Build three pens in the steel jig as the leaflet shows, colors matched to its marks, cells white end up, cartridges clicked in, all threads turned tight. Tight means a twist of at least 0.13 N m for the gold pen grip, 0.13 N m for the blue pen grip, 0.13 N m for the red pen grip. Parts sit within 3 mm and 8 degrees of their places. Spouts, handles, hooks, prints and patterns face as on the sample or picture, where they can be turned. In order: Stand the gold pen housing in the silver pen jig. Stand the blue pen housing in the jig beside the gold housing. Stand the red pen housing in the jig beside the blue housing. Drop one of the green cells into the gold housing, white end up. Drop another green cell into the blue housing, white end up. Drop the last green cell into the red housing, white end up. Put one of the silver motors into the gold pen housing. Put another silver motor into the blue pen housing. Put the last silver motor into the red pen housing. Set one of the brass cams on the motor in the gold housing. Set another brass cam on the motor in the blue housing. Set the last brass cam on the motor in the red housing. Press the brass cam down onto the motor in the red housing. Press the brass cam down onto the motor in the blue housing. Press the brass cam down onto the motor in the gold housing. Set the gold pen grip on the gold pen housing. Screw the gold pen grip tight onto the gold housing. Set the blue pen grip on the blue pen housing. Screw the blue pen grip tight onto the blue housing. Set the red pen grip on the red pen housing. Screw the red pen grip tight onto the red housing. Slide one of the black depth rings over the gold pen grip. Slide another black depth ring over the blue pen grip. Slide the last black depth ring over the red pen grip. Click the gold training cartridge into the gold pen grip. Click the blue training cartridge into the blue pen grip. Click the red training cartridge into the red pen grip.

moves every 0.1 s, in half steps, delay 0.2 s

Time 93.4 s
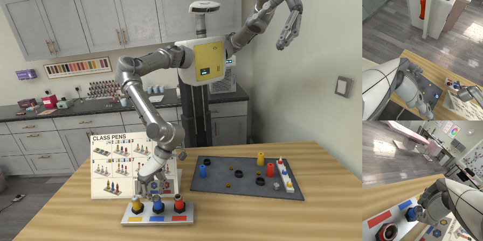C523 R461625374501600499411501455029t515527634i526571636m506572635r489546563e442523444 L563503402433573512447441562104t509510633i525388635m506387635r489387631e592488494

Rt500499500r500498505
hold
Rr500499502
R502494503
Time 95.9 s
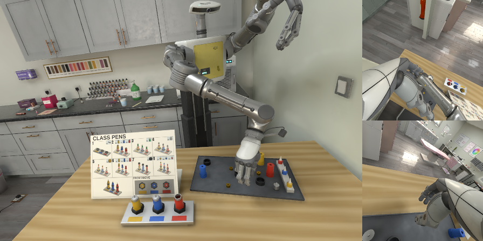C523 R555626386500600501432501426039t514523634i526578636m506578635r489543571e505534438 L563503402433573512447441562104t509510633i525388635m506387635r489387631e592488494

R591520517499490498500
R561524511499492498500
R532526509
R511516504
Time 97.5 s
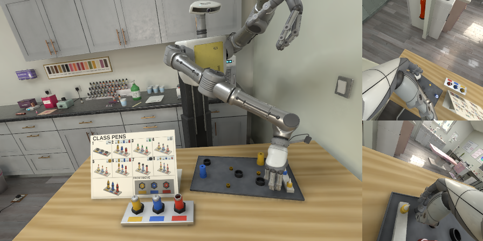C523 R578641389500600500439500421024t515530634i526568636m506571635r489543571e527547449 L563503402433573512447441562104t509510633i525388635m506387635r489387631e592488494

Rt501504500i500494500m500495500
Rt501504500i500495500m500495500
Rt500499500i499501500m500495500
Rm500495500
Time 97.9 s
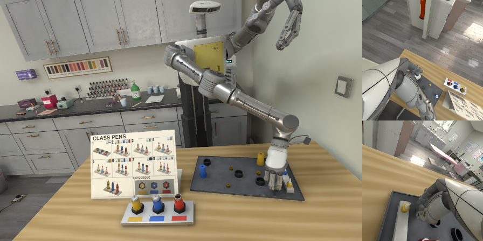C523 R578641389500600500439500421015t516533635i526562636m506565636r489543571e527548449 L563503402433573512447441562104t509510633i525388635m506387635r489387631e592488494

Rt501508498i499495498m500498498
Rt502515497i499491498m500497498r500500497
Rt501511498i499494499m500499499
Rt501511497i499494498m500496498r500500497
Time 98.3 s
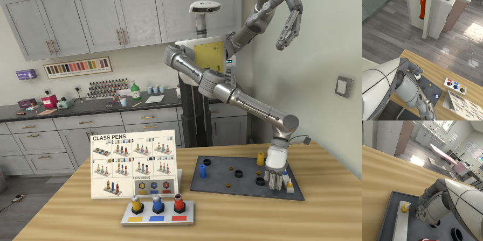C523 R578641389500600500439500421013t516533634i526561635m506563635r489543570e527548449 L563503402433573512447441562104t509510633i525388635m506387635r489387631e592488494

Rt501512497i498493498r500500497
R498488504t501513496i498492497m500495497r500500497
R492474503t501513496m500495498r500500497
R474466499t501513496r500501497
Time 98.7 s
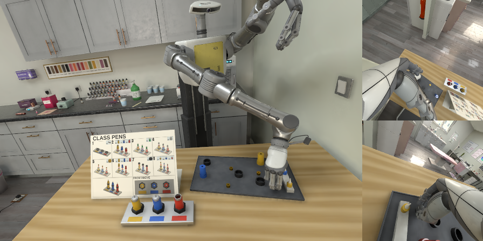C523 R578641389500600500439500421013t516534634i526561636m507563635r489543566e527547449 L563503402433573512447441562104t509510633i525388635m506387635r489387631e592488494

R455462497t501513496r500501497
R428464492t501514496r500501497
R408468487t502515496i498491497m500494498r500501498
R395472484501498502500t502517495i498490497m499493497
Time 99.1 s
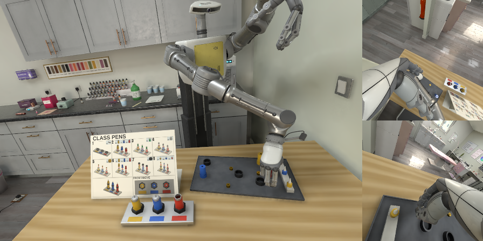C523 R569634388500600499439500421012t516534634i526561636m507564635r489544562e515540442 L563503402433573512447441562104t509510633i525388635m506387635r489387631e592488494

R394474485t502518494i498489496r500502499
R394476485t502517495
R394476485t502517495
R394476485t502517495
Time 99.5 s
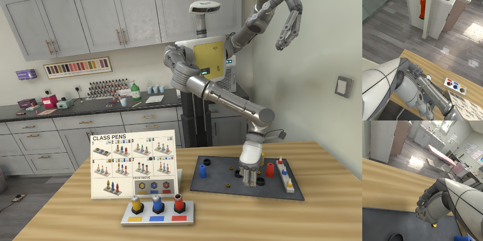C523 R546629384500600500440500420012t516534634i526561636m506563635r489546561e494532436 L563503401433573512447441562104t509510633i525388635m506387635r489387631e592488494

R394474485502498499500t502518494
R392474484t502518494
R392476484t502518494
R395476484t502517495
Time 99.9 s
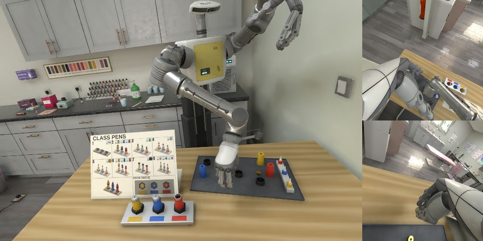C523 R524624380501600500441500419012t516534634i526561636m506563635r489547560e474525435 L563503401433573512447441562104t509510633i525388635m506387635r489387631e592488494

R396476486t502517495
R394476485500498503500t502517495
R396478486t502517494
R402484487t502517494
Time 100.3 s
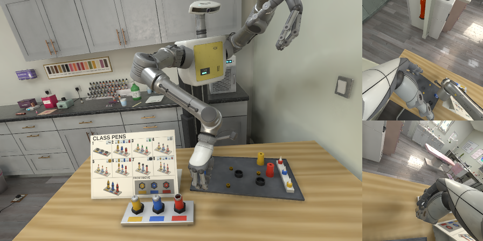C523 R501620376500600500441500419012t516534634i526561636m506563635r489547560e456519438 L563503401433573512447441562104t509510633i525388635m506387635r489387631e592488494

R410494488500500500500t502517494
R437508493t502517495
R468518497t502517495
R491514502t502517495
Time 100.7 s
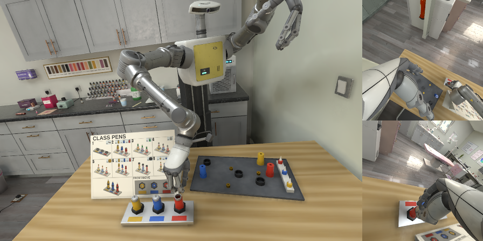C523 R483619373500600500442500419012t516534634i526561636m506563635r489547560e445517443 L562502402433573512447441562104t509510633i525388635m506387635r489387631e592488494

Rt502517495
R502496503t502517495i497489496
Rt502517495
R500496503500500497500t502518495
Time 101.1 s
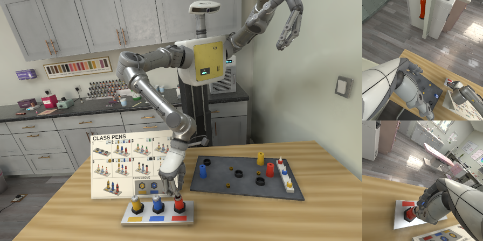C523 R482622373500600500442500419012t516534634i526561636m506563635r489547560e445518443 L563503401433573512447441561104t509510633i525388635m506387635r489387631e592488494

R497500500507500490500t502518495
R495504496511500482500t502517495
R496506498509500486500t501517494m500494497
R498502501502502493500t501517494
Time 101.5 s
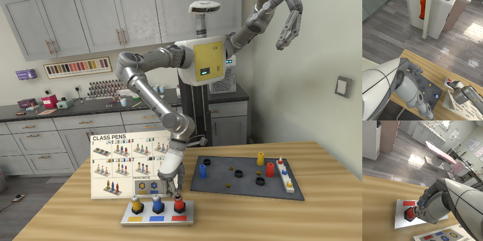C523 R481622372507600505442508419012t516534634i525561636m506563635r489547560e443519443 L563503402433573512447441562104t509510633i525388635m506387635r489387631e592488494

R500500503500512500500t501517494
R498498501500522503500t501517495
R501498502498528507500t501517495
R504500505494528509500t501517495
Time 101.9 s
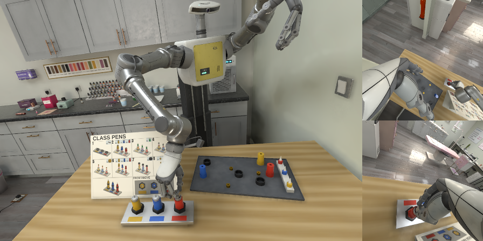C523 R481623372509599506436510424012t516534634i525561636m506563635r489547560e444520443 L563502402433573512447441562104t509510633i525388635m506387635r489387631e592488494

R503502508487528512500t501517495m500495498
R506504511484526515500t501517495
R504504509488518511500t501517495
R503504508t501517495
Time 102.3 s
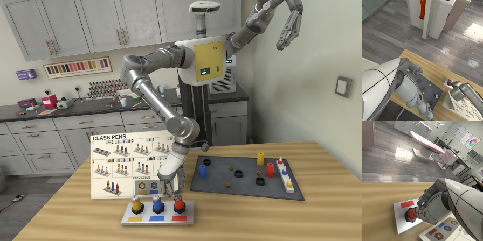C523 R481624372501600496420498440012t516534634i525561636m506563635r489547560e450522440 L563503401433573512447441562104t509510633i525388635m506387635r489387631e592488494

Rt501517495
Rt501517495
R500498503t501517495
Rt501517495
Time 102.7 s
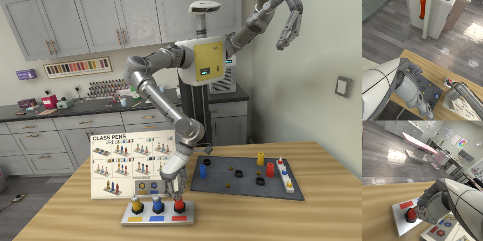C523 R481625373499600495419497441012t516534634i525561636m506563635r489547560e452523440 L563503401433573512447441562104t509510633i525388635m506387635r489387631e592488494

Rt501513496i498491496m500496498
Rt500504499i500497499m500499499
Rt500499500i500501500m500501500
hold
Ri499501500m500501500
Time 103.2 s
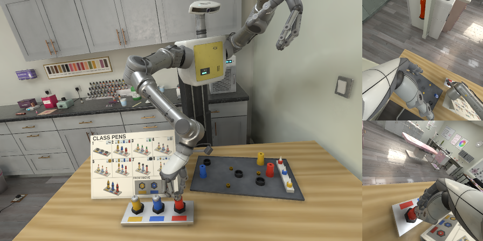C523 R481625373499600495419497441013t516533634i526562636m506564635r489547560e452523440 L563503401433573512447441562104t509510633i525388635m506387635r489387631e592488494

Rt500499500i500501500m500501500
Rt500497500i500503500m500503500
Rt499493500i500508500m500508500r500499503
Rt499492500i500512499m500510500r500499506
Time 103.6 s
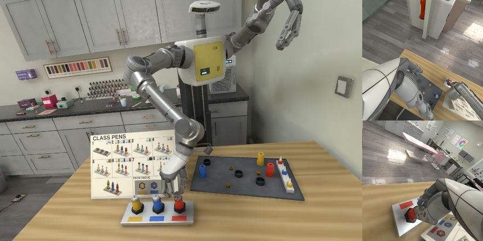C523 R481625373499600495419497441018t515531634i525564636m506566635r489547560e452523440 L563503401433573512447441562104t509510633i525388635m506387635r489387631e592488494

Rt499495500r500499506
Rt500499500r500499506
Rr500498505
R502494503t500501500
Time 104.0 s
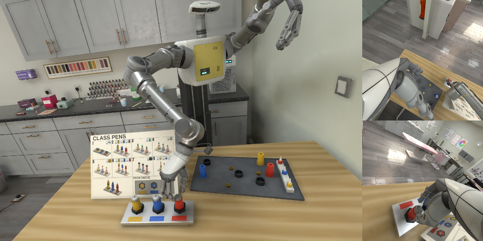C523 R481625373499600495419497441035t514524634i525575635m506575635r489545566e452523440 L563503402433573512447441562104t509510633i525388635m506387635r489387631e592488494

R508480507m501500500r500499502
R517468512500502500500
R547472525500512500500
R577484539502520499500
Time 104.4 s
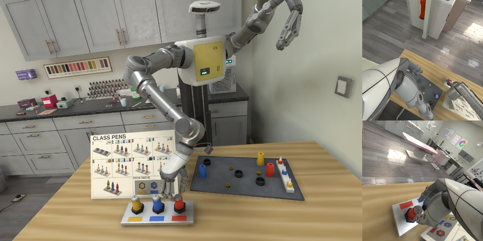C523 R482623373499600495419497441035t514525634i525576635m507576635r489543571e452521440 L563503401433573512447441562104t509510633i525388635m506387635r489387631e592488494

R598500549504526499500
R602510551503528500500
R603514553503528500500
R600516552504528499500
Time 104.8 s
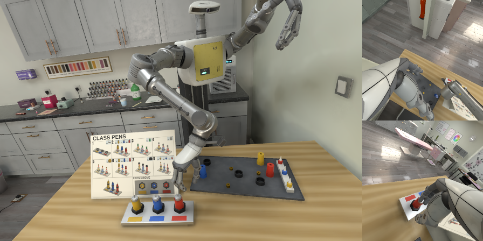C523 R498621381500600496411498454035t514525634i525576635m507576635r489543571e464524436 L563503402433573512447441562104t509510633i525388635m506387635r489387631e592488494

R597520552504526499500
R597526552503526498500
R588536546502526499500
R572546538502522499500
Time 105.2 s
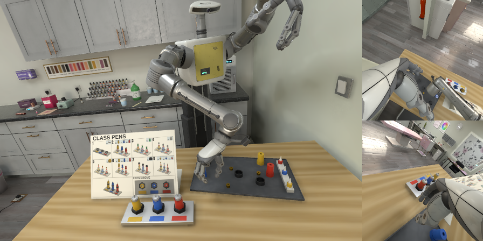C523 R519625391499600499404499472035t514525634i525576635m507576635r489543571e482532435 L563503401433573512447441562104t509510633i525388635m506387635r489387631e592488494

R548548527502514499500
R521540514
R505520506
hold
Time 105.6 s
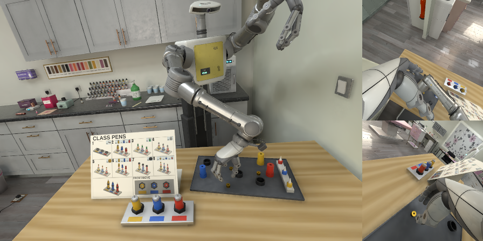C523 R532636398500600500401500486035t514525634i525576635m507576635r489543571e494541437 L563503401433573512447441562104t509510633i525388635m506387635r489387631e592488494

hold
hold
R501510502t500503500i500499500m500498500
R501524502t501506500i500496500m500495500
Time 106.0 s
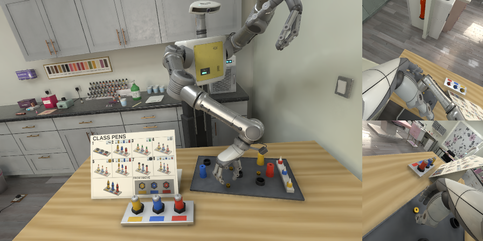C523 R532637398500600500401500486035t514525634i525576635m507576635r489543571e494542437 L562502402433573512447441562104t509510633i525388635m506387635r489387631e592488494

R500528503t501509500i500492500m500492500
R500522503t502510500i500490500m500490500
R500514503t501504500i500490500m500495500
R500506503t501504500i500496500m500495500
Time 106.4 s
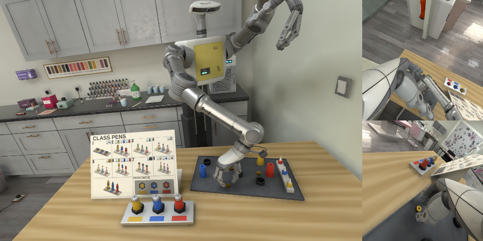C523 R532642398500600500401500485021t516532634i526570635m507569635r489543571e496545438 L563503401433573512447441562104t509510633i525388635m506387635r489387631e592488494

R501500504t500501500i500501500m500499500
Rt501507498i499499499m499496499r500500499
Rt501515495i499494498m499493497r500500497
R500500503t502520493i499490497m499490496
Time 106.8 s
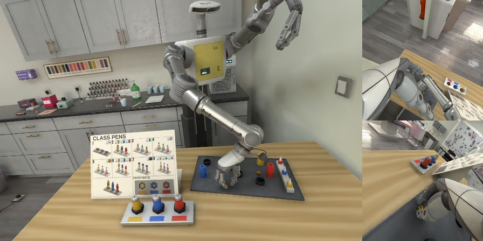C523 R532643397500600500401500485012t516537634i526565635m507564636r489543571e496546439 L563502402433573512447441562104t509510633i525388635m506387635r489387631e592488494

Rt501517494i499491497r500500497
Rt501516494r500500497
Rt501516494m500492496r500500497
Rt501516494r500500497
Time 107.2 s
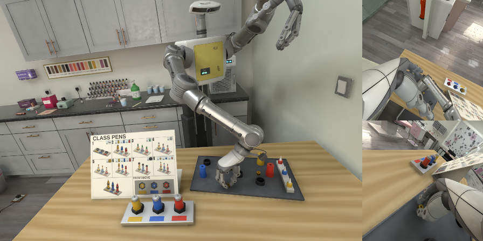C523 R532643397500600500401500485006t517540633i526563635m506562635r489543567e496546439 L563503402433573512447441562104t509510633i525388635m506387635r489387631e592488494

Rt501516494r500501497
Rt501516494r500501497
Rt501516494r500501497
R500496503t501516494r500501498
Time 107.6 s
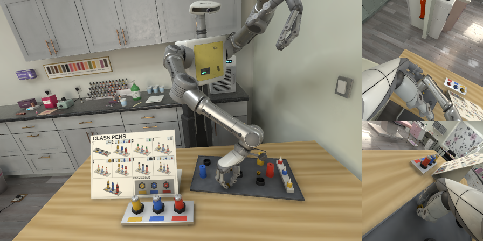C523 R532644397500600500401500485006t517540633i526563635m507562635r489544563e496546439 L563503402433573512447441562104t509510633i525388635m506387635r489387631e592488494

R497486502t501516494
R496472501t501516494i498491497r500502499
R484462495500496500500t500516494
R465458487500492500500t500516494
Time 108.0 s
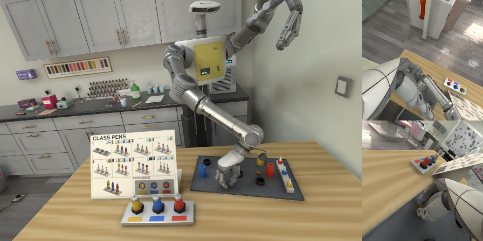C523 R532642397500600500401500485006t517540633i526563635m507562635r489545561e495544438 L563503401433573512447441562104t509510633i525388635m506387635r489387631e592488494

R442458476500490500500t500516494
R425458467500488500500t500516494
R414460463500486500500t500516494
R410460461500484500500t500516494
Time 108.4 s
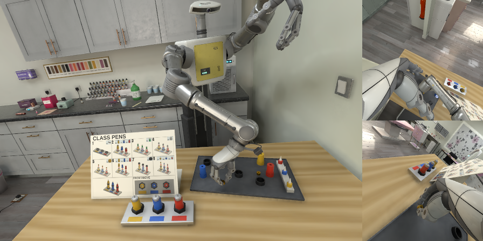C523 R521633392500600500402500478006t517540633i526563635m507562635r489547560e483536436 L563502402433573512447441562104t509510633i525388635m506387635r489387631e592488494

R408460462500484500500t500516494
R408460465501484502500t500516494
R409462469498486501500t500516494
R407462473498486501500t500516494
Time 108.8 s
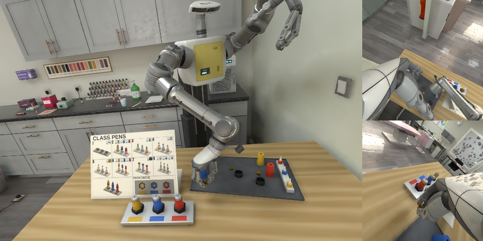C523 R504626384501600500405501469006t517540633i526563635m507562635r489547560e467528436 L563503401433573512447441562104t509510633i525388635m506387635r489387631e592488494

R403462475500486500500t500516494
R403460481500484500500t500516494
R402462487500484500500t500516494
R400462491498484501500t500516494e435462530
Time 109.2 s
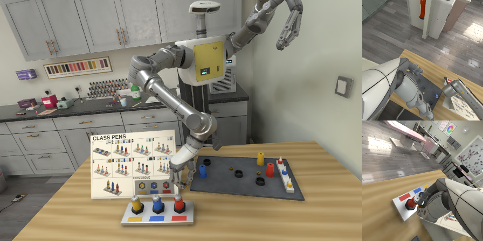C523 R484619378500600500409500458006t517540633i526563635m507562635r489547560e451520440 L563503401433573512447441562104t509510633i525388635m506387635r489387631e592488494

R399462496498486501500t500516494
R402464499500486500500t500516494
R400476501500486500500t499516494
R400492501500484500500t499516494
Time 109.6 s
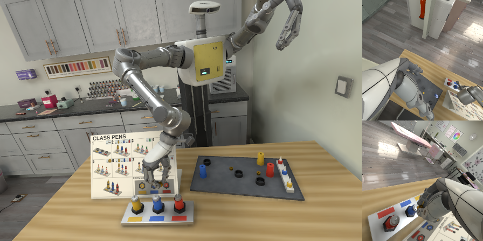C523 R462611376500600500414500448006t517540633i526563635m507562635r489547560e436512448 L563503401433573512447441562104t509510633i525388635m506387635r489387631e592488494

R418524502500488500500t499516494
R441548502500492500500t499516494
R470552503t499516494
R491538502t499516494
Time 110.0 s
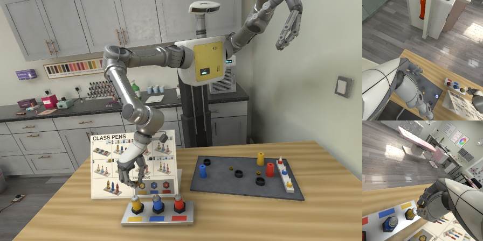C523 R443613376500600501420501440006t517540633i526563635m507562635r489547560e428513453 L562502402433573512447441562104t509510633i525388635m506387635r489387631e592488494

R501518504t499516494
Rt499516494
R501496504497500500500t499516494
Rt499516494
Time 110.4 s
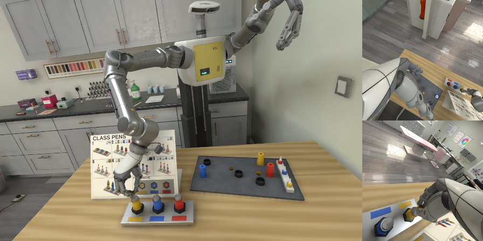C523 R441621375500600501420500439006t517540633i526563635m507562635r489547560e428515452 L563503401433573512447441561104t509510633i525388635m506387635r489387631e592488494

Rt499516495
R502498503t499516495
R502504506496500505500t499516494m500493497
R503506508494502509500t499515494
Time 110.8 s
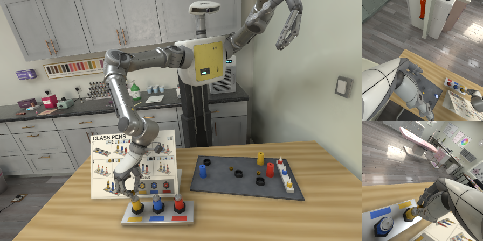C523 R441621375500600500420500439006t517540634i526563635m507562635r489547560e428516452 L563502402433573512447441562104t509510633i525388635m506387635r489387631e592488494

R503506508496516508500t498514495i498492497m500494497
R504504505498530504500t498512495i498493497
R502502503500536500500t498513495
R501500502500534500500t498514495i499492497
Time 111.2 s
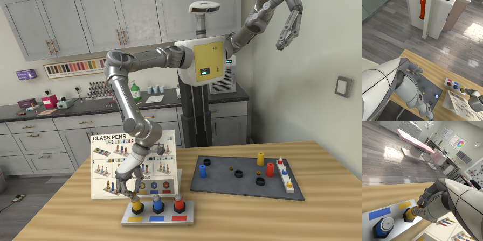C523 R441622376496600497416495446007t517540634i525563635m507562635r489547560e431518450 L563502402433573512447441562104t509510633i525388635m506387635r489387631e592488494

R501502502500522500500t499516494m499493497
R500502503t499517494
R501502504500502500500t499517494i498492497
R501504504t498516494
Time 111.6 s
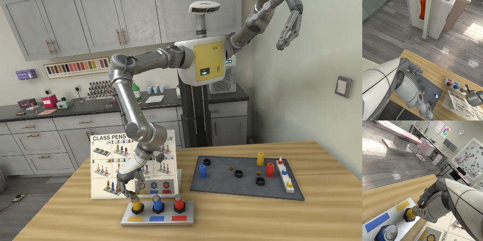C523 R441623376495600498407495463006t517540633i526562634m507562635r489547560e435520448 L563503401433573512447441562104t509510633i525388635m506387635r489387631e592488494

R501500504t498516494i498491497
R500498503t498516494
R500498503t498516494
Rt498516495
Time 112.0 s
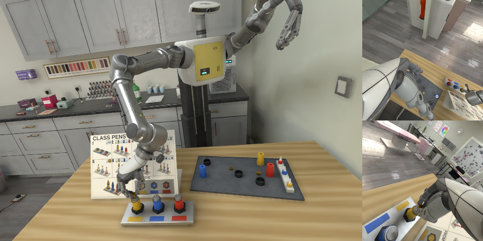C523 R441623376495600498407495464006t517540633i525563634m506562635r489547560e435520448 L563502402433573512447441562104t509510633i525388635m506387635r489387631e592488494

Rt498516495
Rt498516494
Rt498512496i499493498m500495498
Rt499504498i500498499m500498499
Rt500499500i499500500m500501500
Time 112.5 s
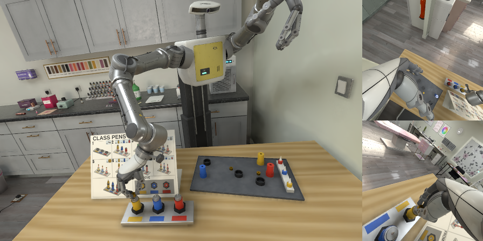C523 R441623376495600498407495464007t517539634i526563635m507562635r489547560e435520448 L563503402433573512447441562104t509510633i525388635m506387635r489387631e592488494

Ri500501500
Rt500499500i500501500m500501500
Ri500501500m500501500
Rt500497500i500503500m500503500
Rt499493500i500508500m500509500r500499503
Rt498489500i500512500m500512500r500499505
Ri500509500r500499506
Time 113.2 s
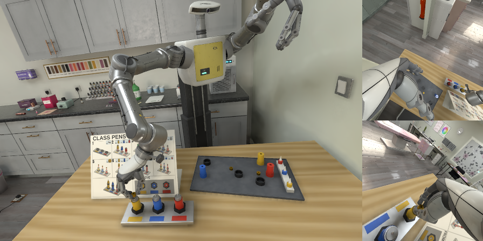C523 R441623376495600499407495464014t516536634i525566635m506565635r489547560e435520448 L563503401433573512447441562104t509510633i525388635m506387635r489387631e592488494

Ri500504500r500499506
Rr500499505
R502494503r500498504
R505480504i500500501
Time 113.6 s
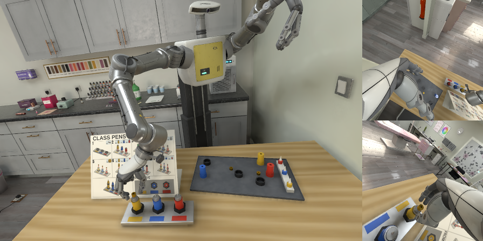C523 R441623376495600499407495464034t515526634i525576635m507576635r489545568e435520448 L563502402433573512447441562104t509510633i525388635m506387635r489387631e592488494

R514464505
R542456506500496500500
R576460508500492500500
R599478508500490500500
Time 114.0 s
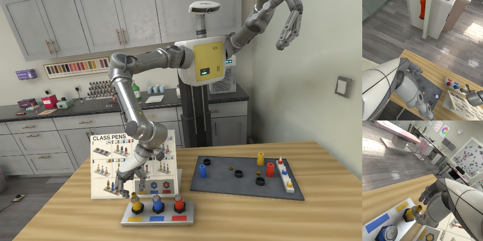C523 R443619376496600498407495463035t515526634i525576636m507576635r489543571e434517448 L563503401433573512447441562104t509510633i525388635m506387635r489387631e592488494

R610498509502490499500e555508470
R614512511502490499500
R613516517502488499500
R608516526502488499500
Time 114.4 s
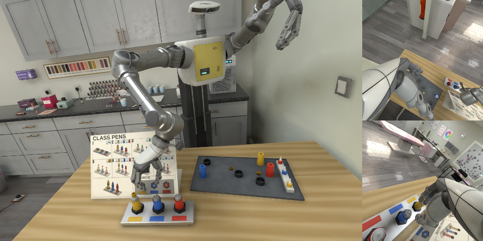C523 R467616377496600499410496456034t515526634i525576636m507576635r489543571e444517443 L563503402433573512447441561104t509510633i525388635m506387635r489387631e592489494

R605516536500488497500
R602516545500490497500
R600516549502490499500
R598516556502488499500
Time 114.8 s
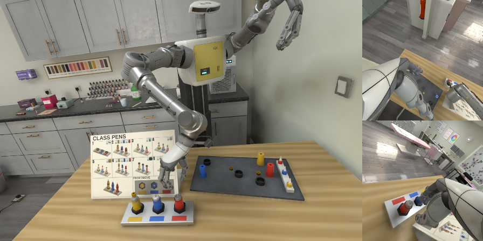C523 R486620382497600499414497449034t515526634i525576636m507576635r489543571e454520439 L563503401433573512447441562104t509510633i525388635m506387635r489387631e592489494

R594518561502488499500
R589518568499488498500
R587516572499490498500
R585516576502490499500
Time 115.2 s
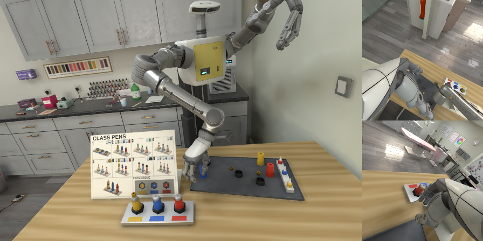C523 R509625396498600499419498441034t515526634i525576636m507576635r489543571e465524436 L563503401433573512447441562104t509510633i525388635m506387635r489387631e592489494

R584516577502488499500
R584518577502488499500
R582518575502488499500
R577524572502490499500
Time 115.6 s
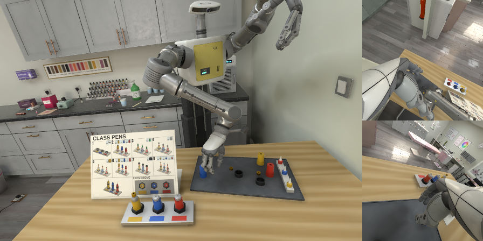C523 R524628409499600499423499436034t515526634i525576636m507576635r489543571e477529435 L563503402433573512447441562104t509510633i525388635m506387635r489387631e592488494

R567528562502492499500
R545530543502494499500
R525528523
R508516511
